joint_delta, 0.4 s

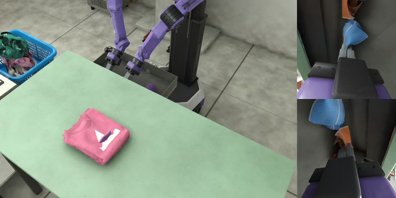R joints 83 -12 5 83 -153 -60 98, 535 -126 675, 78 7 -62, 62 6 78, 6. L joints 74 -10 28 74 -143 -66 72, 515 6 674, 77 -6 -63, -63 5 -78, 6. Torso joints 784. Base. Camera 1268 846 1835, -49 -43 -76, -65 76 0

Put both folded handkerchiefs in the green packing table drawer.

R483490503483511510488498 L495509492506490510506499 B500500500
